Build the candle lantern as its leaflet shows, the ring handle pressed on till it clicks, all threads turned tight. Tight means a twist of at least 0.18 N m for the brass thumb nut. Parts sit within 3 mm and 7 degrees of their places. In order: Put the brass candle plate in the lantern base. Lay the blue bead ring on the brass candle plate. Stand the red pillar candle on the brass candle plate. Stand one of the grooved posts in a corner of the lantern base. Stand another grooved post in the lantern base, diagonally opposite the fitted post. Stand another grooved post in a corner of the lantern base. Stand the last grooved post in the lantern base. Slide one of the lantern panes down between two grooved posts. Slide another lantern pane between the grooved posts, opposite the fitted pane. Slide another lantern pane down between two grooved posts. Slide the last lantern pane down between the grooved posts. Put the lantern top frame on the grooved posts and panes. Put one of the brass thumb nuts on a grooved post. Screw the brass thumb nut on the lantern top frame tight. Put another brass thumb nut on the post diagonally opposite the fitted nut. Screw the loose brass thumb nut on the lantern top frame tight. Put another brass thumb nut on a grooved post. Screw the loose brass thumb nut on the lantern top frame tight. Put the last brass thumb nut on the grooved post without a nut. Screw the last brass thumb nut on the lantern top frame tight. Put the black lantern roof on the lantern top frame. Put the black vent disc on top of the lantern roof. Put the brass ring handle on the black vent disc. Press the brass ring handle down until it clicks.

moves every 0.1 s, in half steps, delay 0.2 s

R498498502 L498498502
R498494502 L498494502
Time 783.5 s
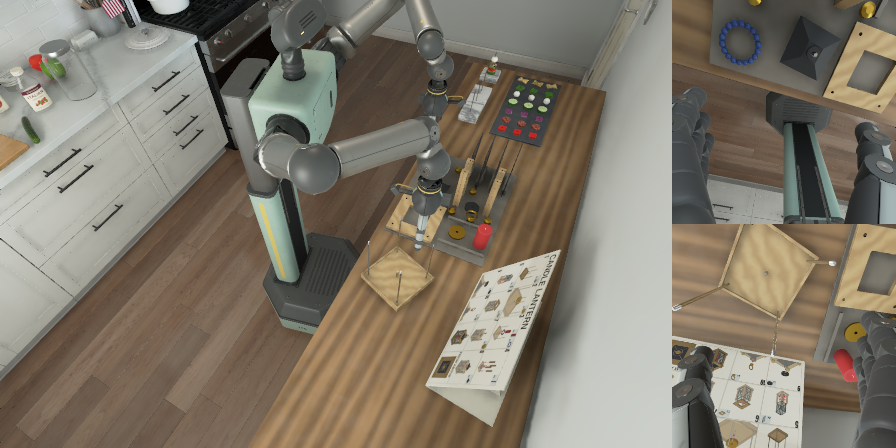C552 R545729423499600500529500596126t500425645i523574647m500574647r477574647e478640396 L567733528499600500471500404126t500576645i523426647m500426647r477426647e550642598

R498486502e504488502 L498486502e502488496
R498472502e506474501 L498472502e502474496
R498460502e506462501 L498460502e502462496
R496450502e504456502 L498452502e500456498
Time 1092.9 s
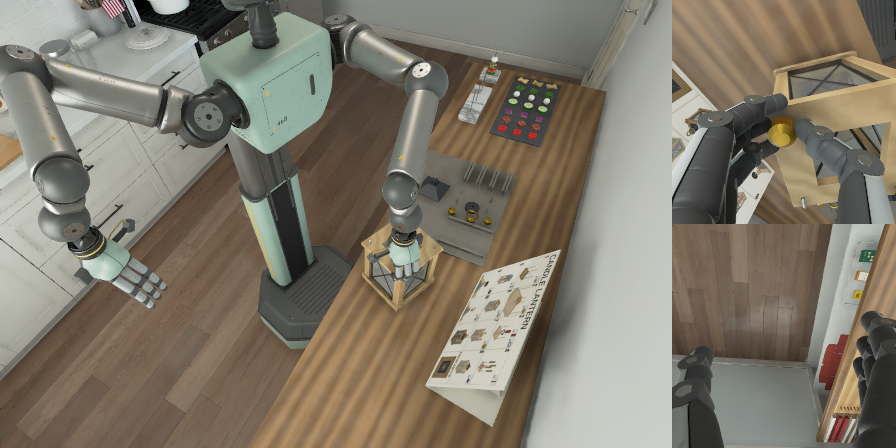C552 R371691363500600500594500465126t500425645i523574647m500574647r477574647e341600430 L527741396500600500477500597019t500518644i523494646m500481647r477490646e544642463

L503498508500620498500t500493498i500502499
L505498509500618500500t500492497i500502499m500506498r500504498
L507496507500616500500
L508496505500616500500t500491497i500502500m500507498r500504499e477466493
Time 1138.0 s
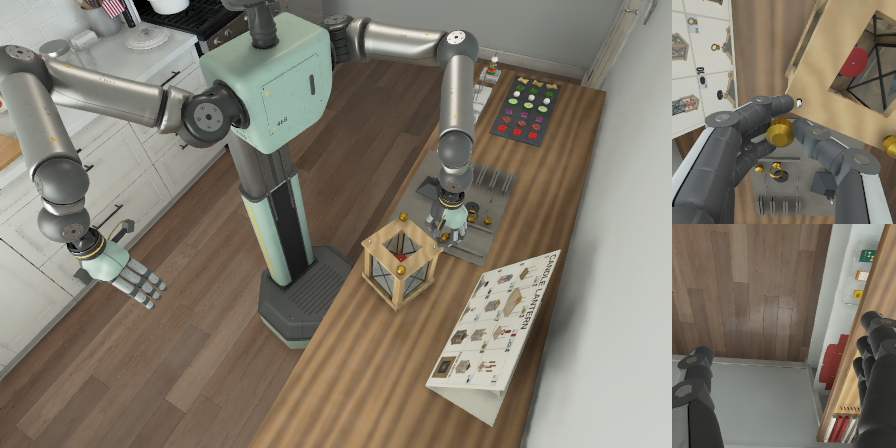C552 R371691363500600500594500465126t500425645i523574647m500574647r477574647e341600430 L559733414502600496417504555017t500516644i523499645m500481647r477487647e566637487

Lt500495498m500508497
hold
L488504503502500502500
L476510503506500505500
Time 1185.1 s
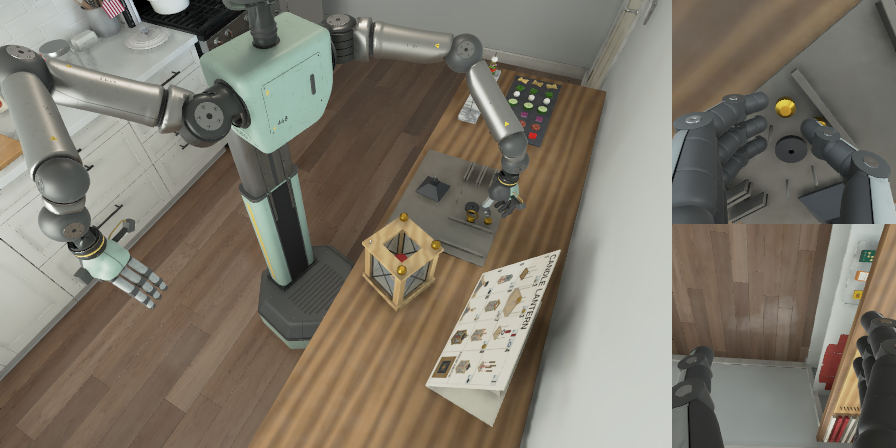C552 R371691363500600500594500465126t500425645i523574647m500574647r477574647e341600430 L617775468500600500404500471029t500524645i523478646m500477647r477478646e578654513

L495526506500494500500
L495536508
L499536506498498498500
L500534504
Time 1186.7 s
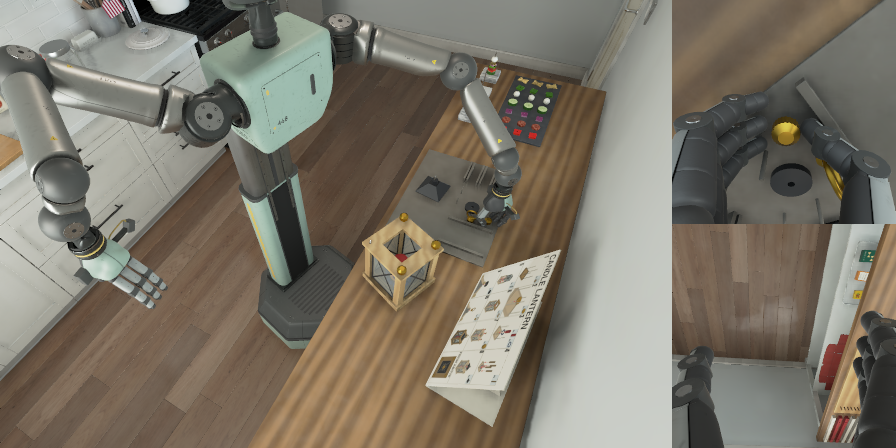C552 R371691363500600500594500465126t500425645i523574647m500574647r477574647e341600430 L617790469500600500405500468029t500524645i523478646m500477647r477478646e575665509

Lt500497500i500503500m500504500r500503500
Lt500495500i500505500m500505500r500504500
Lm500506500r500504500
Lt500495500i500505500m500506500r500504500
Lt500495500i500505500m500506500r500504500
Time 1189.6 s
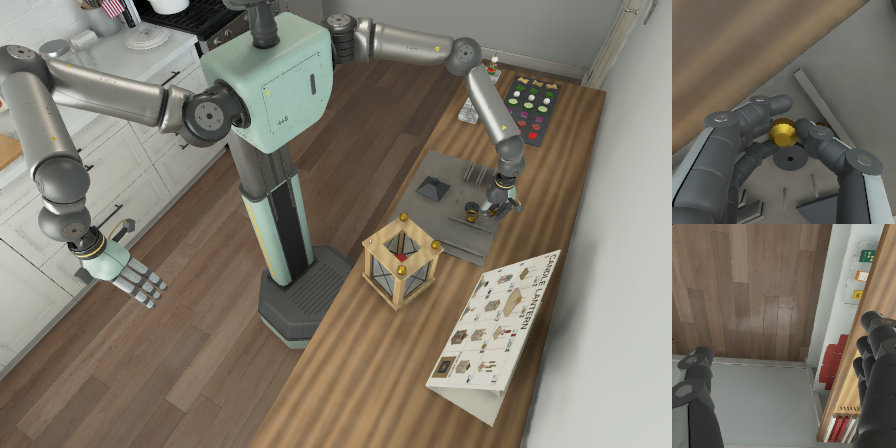C552 R371691363500600500594500465126t500425645i523574647m500574647r477574647e341600430 L617777469501600499405501467018t500518645i523498645m500483647r477491647e578655514

L477424492500472502500
L467426486500458500500i500501500e503470526
L457436485500448500500m500507497e502486522
L454450481500440502500
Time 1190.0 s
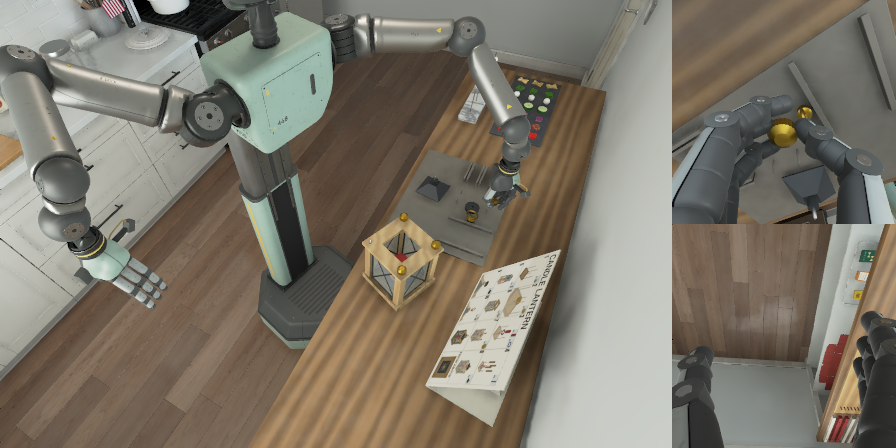C552 R371691363500600500594500465126t500425645i523574647m500574647r477574647e341600430 L614761468500600499410500456017t500518645i523499645m500483647r477491647e579644519

L452462481500436502500
L450470479500434502500
L450476479500434502500
L448476478500432502500
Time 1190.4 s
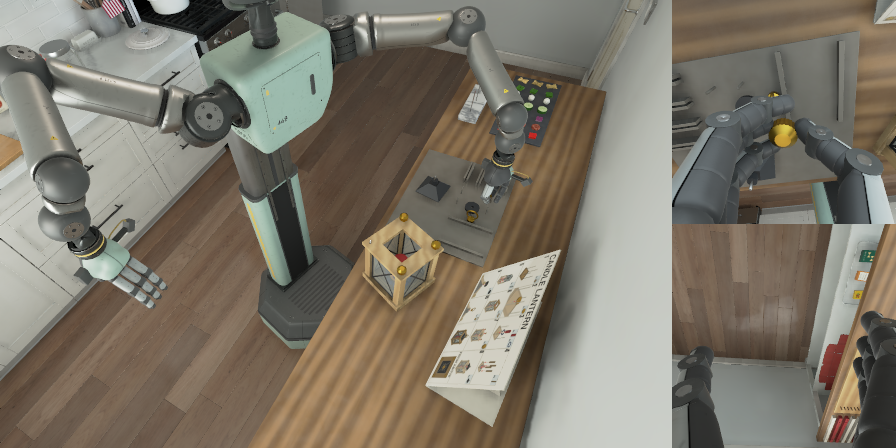C552 R371691363500600500594500465126t500425645i523574647m500574647r477574647e341601430 L605750463500600499436500423017t500518645i523499645m500483646r477492647e579642524

L450476479498432502500e499492494
L448476478498432502500
L448476478500434502500
L448478478500432502500
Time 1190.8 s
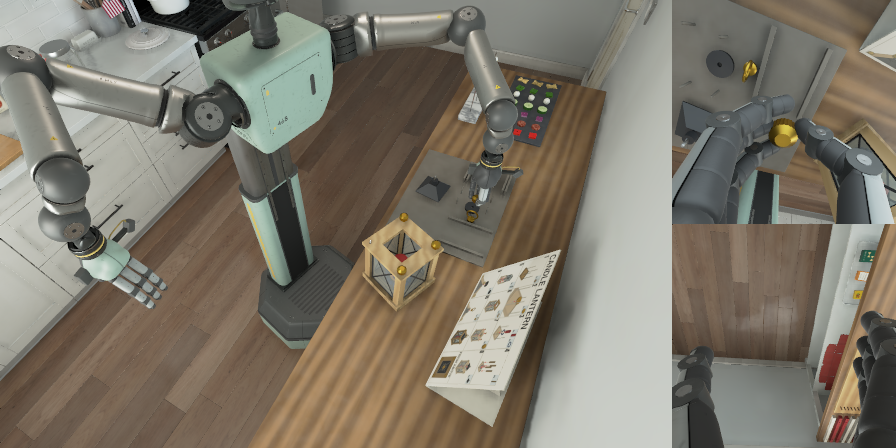C552 R371691363500600500594500465126t500425645i523574647m500574647r477574647e341601430 L594744458500600499482499402017t500518645i523499645m500483646r477492647e579641525

L450480479500432502500
L450480479500432502500e496496477
L448482478500432502500e495480475
L448482476498432502500e493474473
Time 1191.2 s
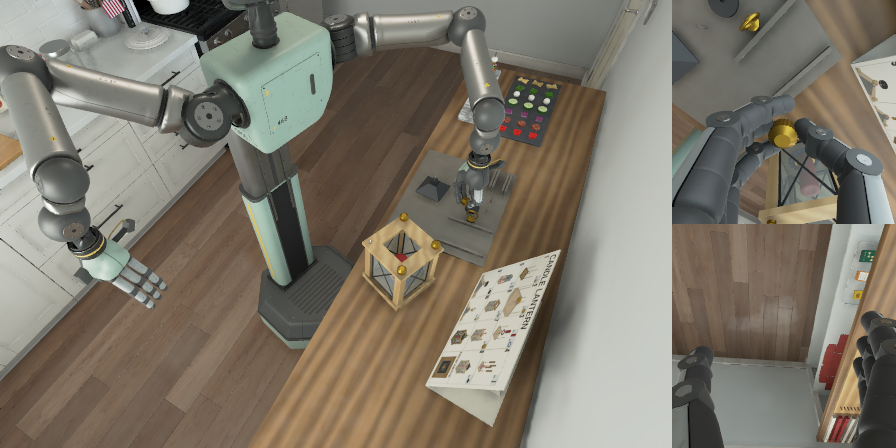C552 R371691363500600500594500465126t500425645i523574647m500574647r477574647e341601430 L583740453500600498531499405017t500518644i523499645m500483646r477493646e579641522

L448484478498432502500e494486477
L448486478500432504500e493492471
L450488479500432504500e491488469
L452488479500432502500e491490469
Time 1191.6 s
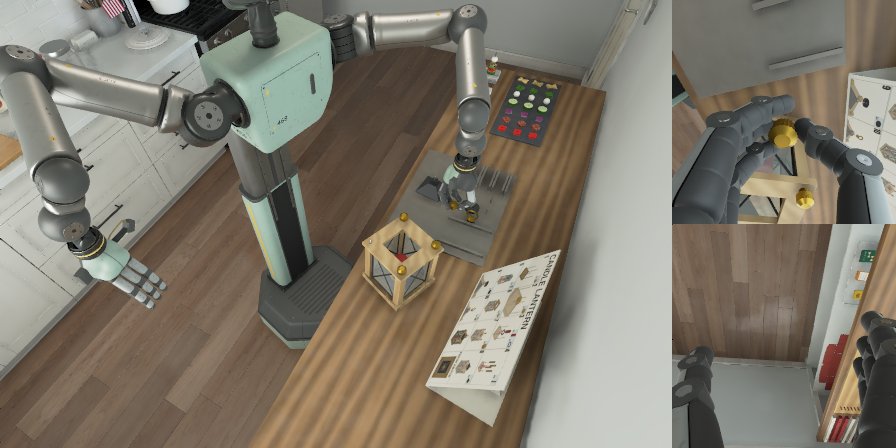C552 R371691363500600500594500465126t500425645i523574647m500574647r477574647e341600430 L572736447500600498573498432017t500518644i523499645m500483646r477493646e578637517

L450490481500432502500e489490467
L450490479500430502500e489490467
L450490479500432504500e489496467
L448492478498432504500e486490464
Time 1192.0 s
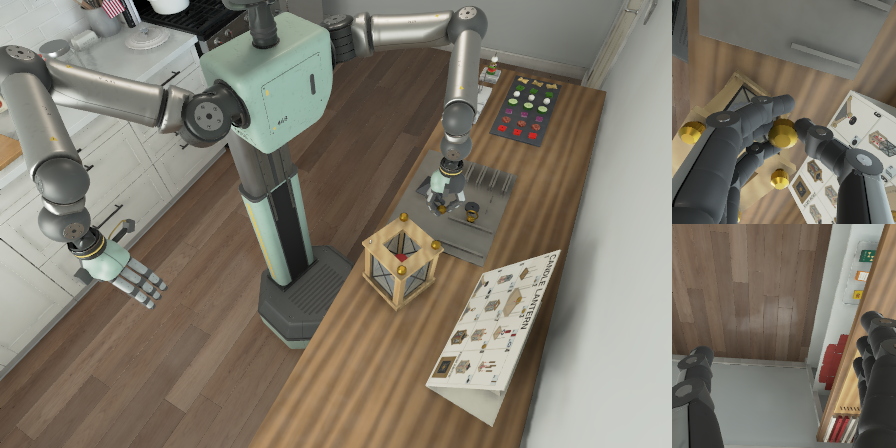C552 R371691363500600500594500465126t500425645i523574647m500574647r477574647e341601430 L561734442499600498597500476017t500518644i523499645m500483646r477493646e576635511

L448494478498430502500e484486462
L450494481500432502500e486496464
L450494479500432504500e488510465
L450496479500432504500e484502462
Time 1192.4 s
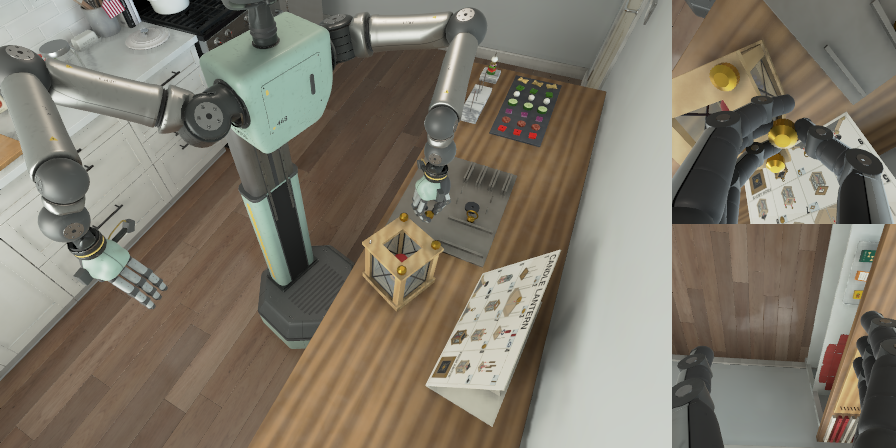C552 R371691363500600500594500465126t500425645i523574647m500574647r477574647e341600430 L550733437499600497597501526017t500518644i523499645m500483646r477493646e573633504

L450498479500432504500e478494457
L450498481500434502500e480498462
L450498479498432502500e480506462
L448498478498432504500e474494459
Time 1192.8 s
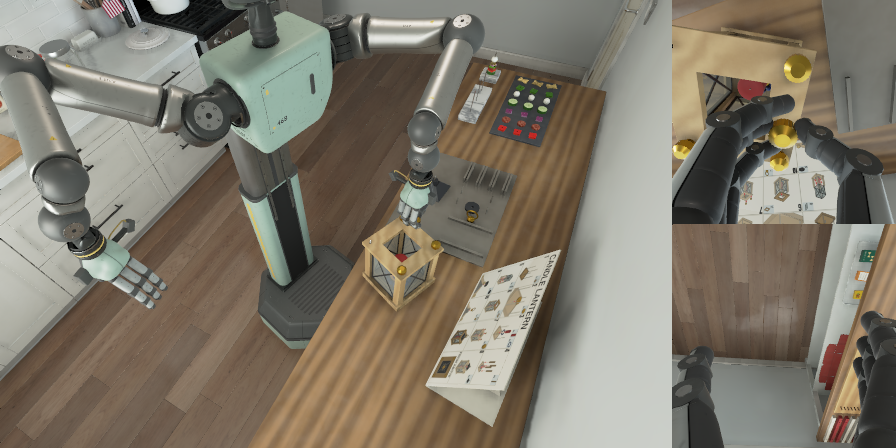C552 R371691363500600500594500465126t500425645i523574647m500574647r477574647e341600430 L540732432499600497572503570017t500518644i523499645m500483646r477493646e570633495

L450500481500434504500e476496461
L450500481500432504500e476508461
L450500479500430504500
L452500479500432504500e472506461
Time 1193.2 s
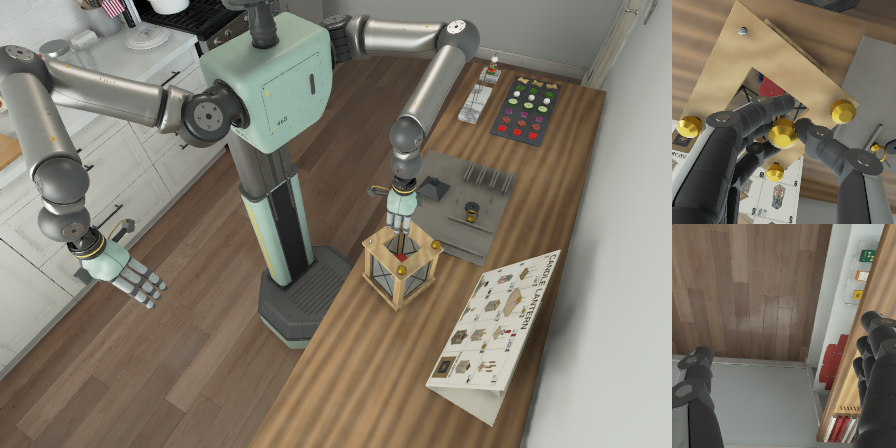C552 R371691363500600500594500465126t500425645i523574647m500574647r477574647e341600430 L529732426499600496530504595017t500518644i523499645m500483646r477493646e565632487

L454500481500436502500e468494460
L458498483500444502500e473498467
L465498488498456502500m500508498r500503499
L477500492498468502500
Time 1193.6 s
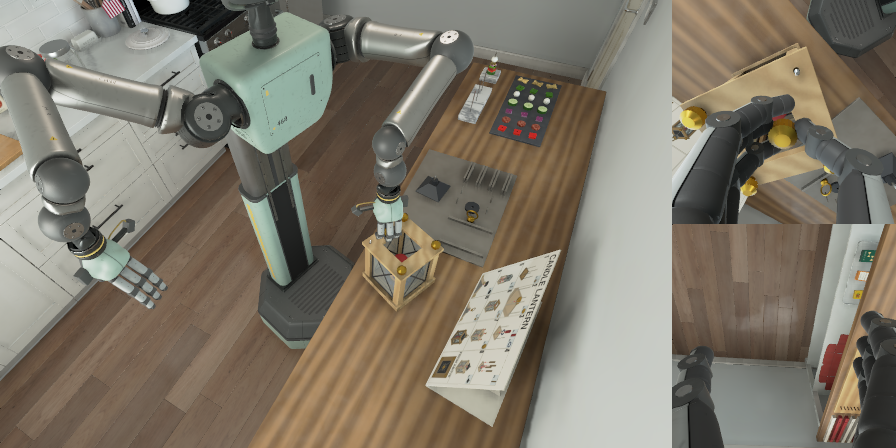C552 R371691363500600500594500465126t500425645i523574647m500574647r477574647e341600430 L517733421499600496475503597017t500518644i523499645m500483646r477493646e558634478

L488500497500480502500t500495499i500498501m500507498r500502500
L496498502r500502499
hold
L500498504t500494498i500500499m500507497r500503499
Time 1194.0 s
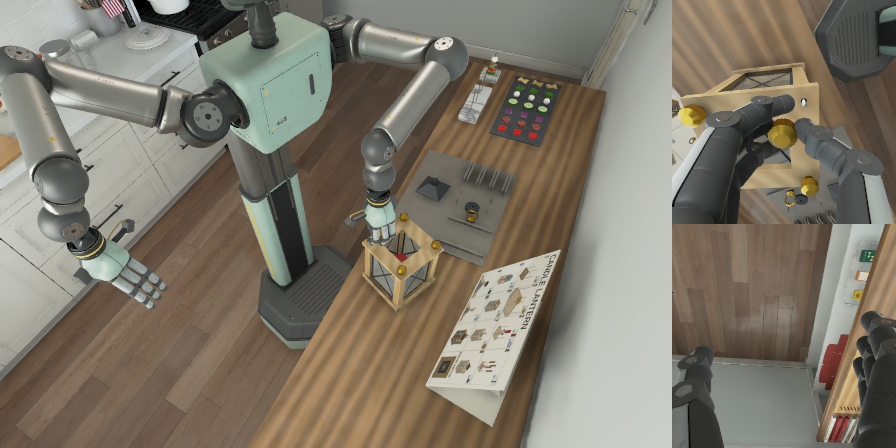C552 R371691363500600500594500465126t500425645i523574647m500574647r477574647e341600430 L512733418499600496455503589017t500518645i523499645m500483647r477492647e557635475

Lt500493497i500501499m500508497r500503499
Lt500492497r500504499
hold
L501498506
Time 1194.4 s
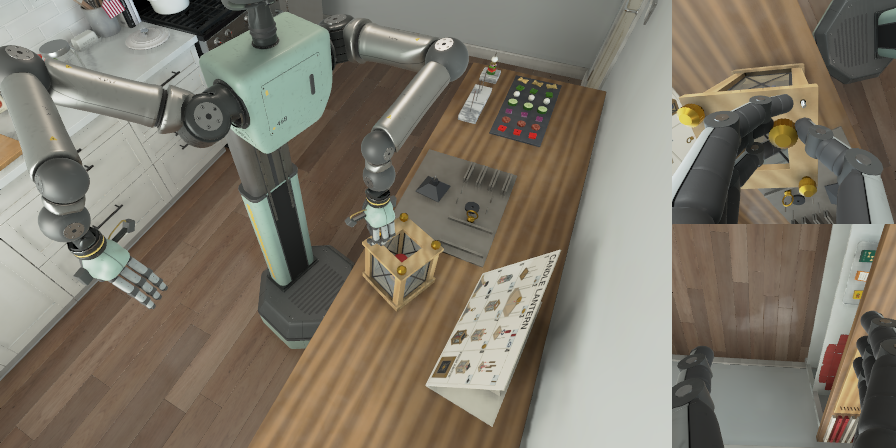C552 R371691363500600500594500465126t500425645i523574647m500574647r477574647e341600430 L512733418498600496455503589017t500518645i523499645m500484646r477493647e557635475

hold
hold
hold
L487504509
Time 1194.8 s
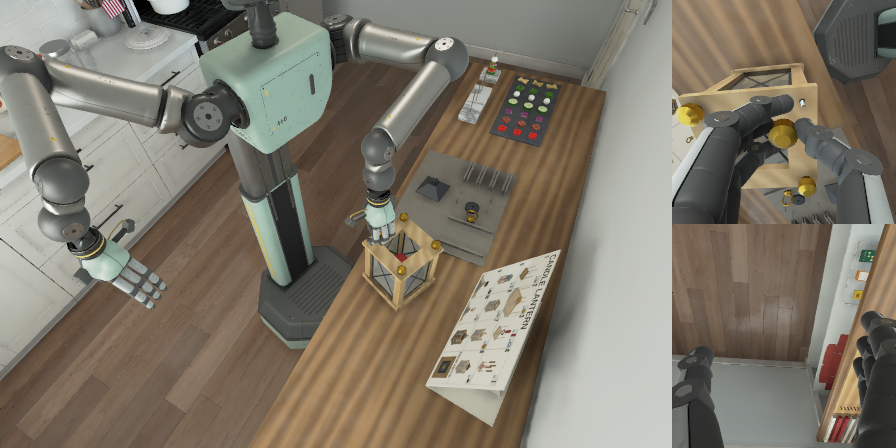C552 R371691363500600500594500465126t500425645i523574647m500574647r477574647e341600430 L513733419498600496455503589017t500518645i523499645m500484646r477493647e557635476

L476512516
L474516517
L480518514
L489518511
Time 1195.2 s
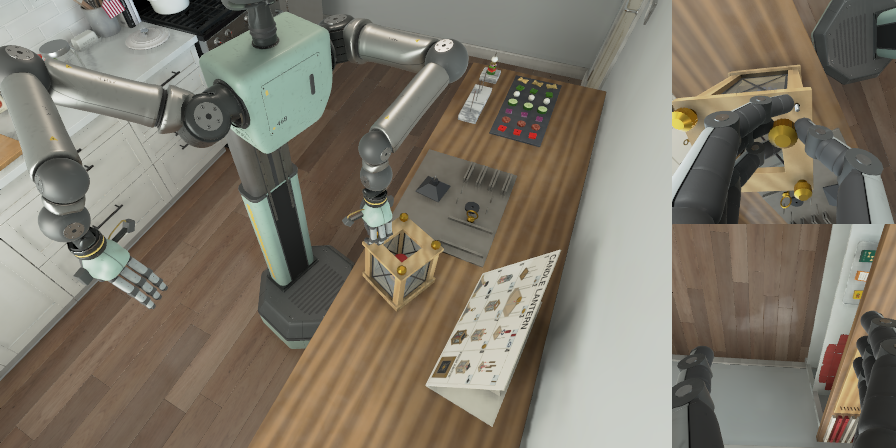C552 R371691363500600500594500465126t500425645i523574647m500574647r477574647e341600430 L509735421498600496456503590017t500518645i523499645m500484646r477493647e556637475

L497518508t500494498r500503498
L502514504t500495499i500499501m500507498r500502499
L500512502
hold
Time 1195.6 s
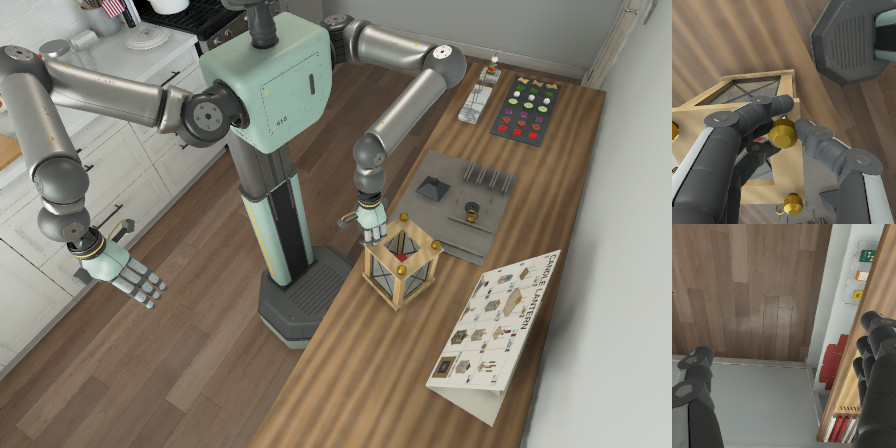C552 R371691363500600500594500465126t500425645i523574647m500574647r477574647e341600430 L507739422499600496455503589017t500518645i523499645m500484646r477493647e556640474

Lt500495498m500506498
L500498504
hold
hold
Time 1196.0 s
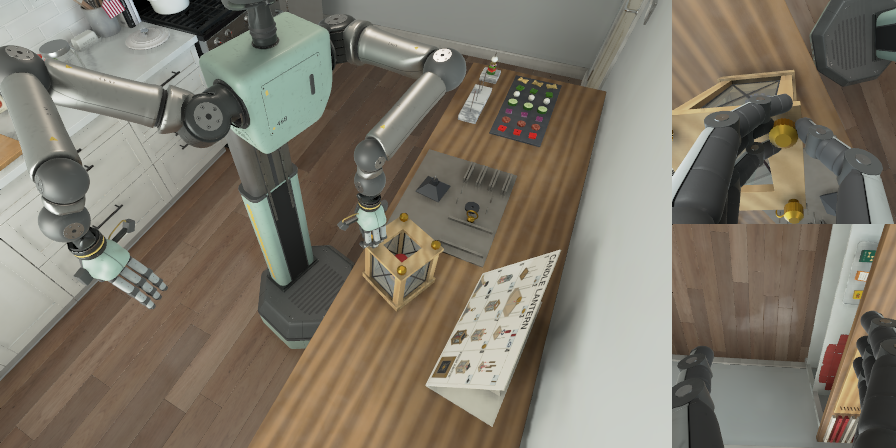C552 R371691363500600500594500465126t500425645i523574647m500574647r477574647e341600430 L507740422498600496455503589017t500519645i523498646m500484646r477493647e556641474

L500500502
L500504502
L500504504
L500502504500508500500
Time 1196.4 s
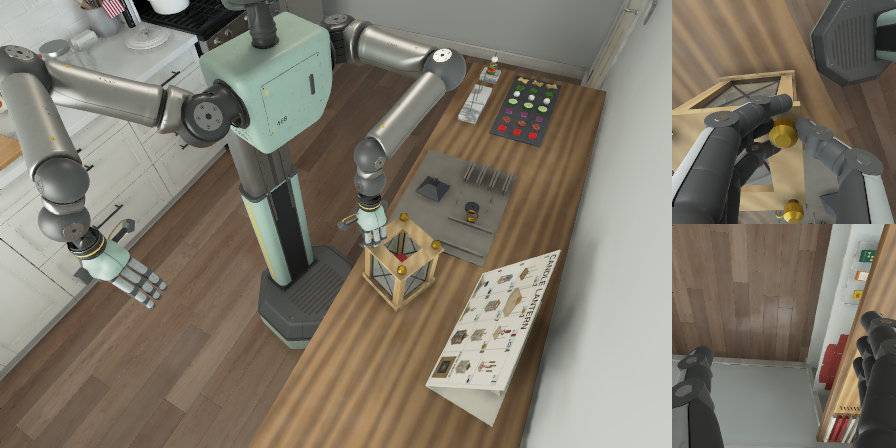C552 R371691363500600500594500465126t500425645i523574647m500574647r477574647e341600430 L507740422498600496455503589017t500519645i523498646m500484646r477493647e556641474

L499500506500548500500e498484500
L501500508500594500500
L501500510500616498500e492470497
L503500510500620498500t500494498m500507498e488468495
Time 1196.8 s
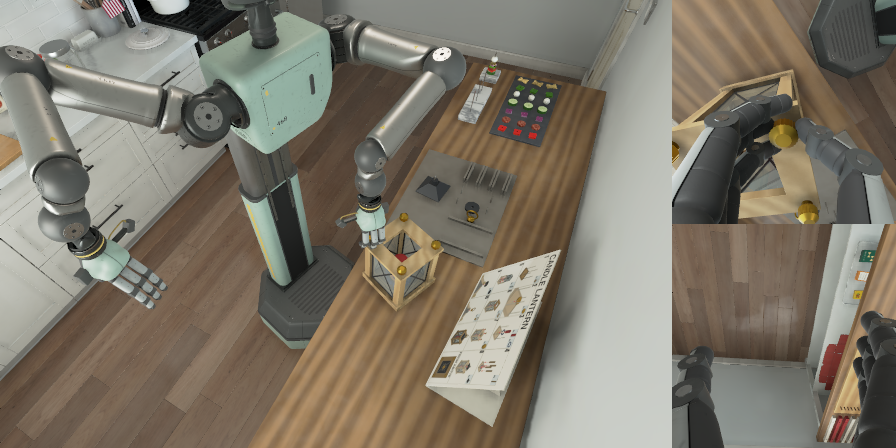C552 R371691363500600500594500465126t500425645i523574647m500574647r477574647e341600430 L507741422497600496478503597017t500519645i523498646m500484646r477493646e556640474

L505500509500618500500t500493497i500501499m500507497e486468495
L507500509500620500500t500492497i500502499m500508497r500502499e486470495
L507500507500618500500e483470492
L510500505500620500500r500503499e477466490
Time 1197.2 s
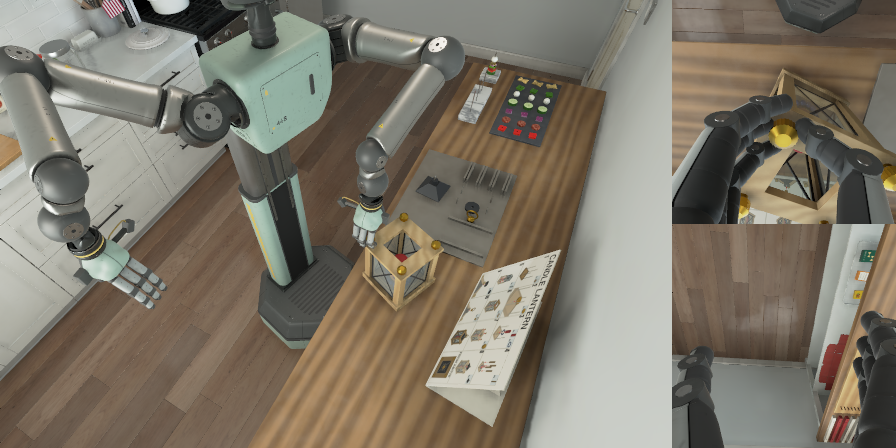C552 R371691363500600500594500465126t500425645i523574647m500574647r477574647e341600430 L508741424495600499570504571017t500518645i523498645m500483646r477493646e553631473

L510500503500620500500m500509497e471470485
L508500501500618498500e468468483
L508498499500620498500e464466482
L508498497500620498500e460468482
